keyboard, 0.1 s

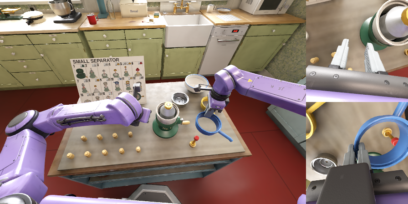R 266 480 337, 0 100 -1, -24 -1 -97, 10. L -43 444 302, 17 86 49, 94 0 -33, 36. Base. Camera 641, 0 76 65, 100 0 0

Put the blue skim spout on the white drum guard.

R> a2 r14 e8 x9 L> a19 f9 w9 k3 q1 j1
